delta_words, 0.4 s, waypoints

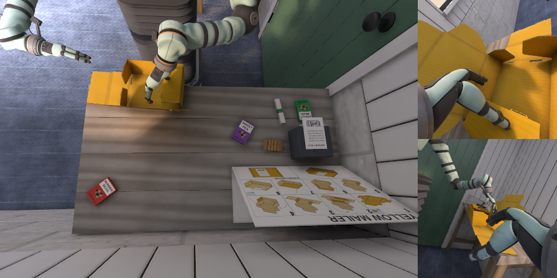R -404 688 439, 68 73 10, 68 -56 -48, 71, tips 13 -2 105, 18 81 105, 4 83 105. L -126 667 314, 4 100 3, 63 -5 78, 81, tips 14 13 103, 18 -88 105, 4 -90 105. Base. Camera 1500, 7 98 20, 100 -7 0

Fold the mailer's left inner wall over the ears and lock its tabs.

R right 23 up 23 near 23 tipaway 14 cw 8 tipright 6 close 1t499500500i500500500m499498500 L left 1 down 7 near 1 tipnear 1 tipleft 1 close 9t507477504i500500500m500500500
